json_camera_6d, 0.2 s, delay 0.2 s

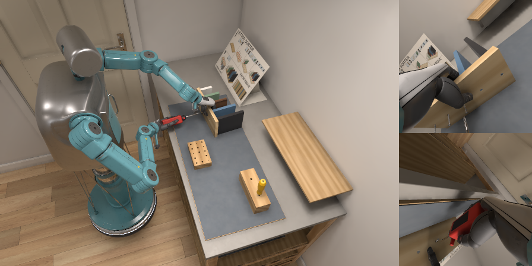R -133 -65 1531, 92 -28 28, -36 -30 89, 35, tips 6 21 123, 23 70 126, 5 74 126. L 49 -107 1541, 3 60 80, -91 35 -23, 9, tips 15 -38 122, 22 -62 126, 7 -63 127. Base. Camera 1219, 0 -63 -78
{"right": {"position": [-0.133, -0.065, 1.531], "rotation": [0.168, 0.912, 0.374, -0.359, -0.296, 0.885], "gripper": 0.035, "thumb": [0.006, 0.021, 0.123], "index": [0.023, 0.070, 0.126], "middle": [0.005, 0.074, 0.126]}, "left": {"position": [0.049, -0.107, 1.541], "rotation": [0.418, 0.715, -0.560, -0.908, 0.353, -0.227], "gripper": 0.009, "thumb": [0.015, -0.038, 0.122], "index": [0.022, -0.062, 0.126], "middle": [0.007, -0.063, 0.127]}, "base": [0.000, 0.000, 0.000]}

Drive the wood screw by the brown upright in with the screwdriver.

{"right": {"position": [-0.134, -0.060, 1.534], "rotation": [0.168, 0.912, 0.374, -0.359, -0.297, 0.885], "gripper": 0.021, "thumb": [0.008, 0.052, 0.114], "index": [0.021, 0.050, 0.119], "middle": [0.005, 0.060, 0.122]}, "left": {"position": [0.048, -0.106, 1.542], "rotation": [0.417, 0.716, -0.560, -0.908, 0.351, -0.229], "gripper": 0.000, "thumb": [0.021, -0.075, 0.100], "index": [0.019, -0.031, 0.111], "middle": [0.005, -0.043, 0.117]}, "base": [0.000, 0.000, 0.000]}
